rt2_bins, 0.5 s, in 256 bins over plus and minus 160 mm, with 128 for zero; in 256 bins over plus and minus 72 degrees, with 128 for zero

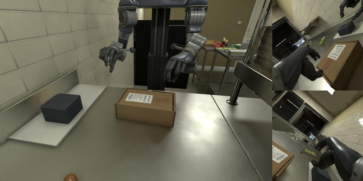R 490 -215 197, 77 6 -64, 64 5 77, 39, tips 15 20 125, 24 74 125, 6 74 125, -10 41 66, -21 39 59. L 513 69 160, 39 -22 -89, -73 52 -45, 42, tips 14 -18 123, 25 -75 127, 5 -75 125, -10 -41 65, -22 -39 59. Base. Camera 1100 17 404, -87 -15 -46, -17 99 0

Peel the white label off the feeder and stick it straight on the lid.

0 128 128 128 128 128 128 151 128 128 128 128 128 128 128 128 128 128 128 128 128 128 128 103 194 137 116 117 149 149 129 127 129 128 129 127 129 129 128 128 128 128 128 128 128 128 128 128
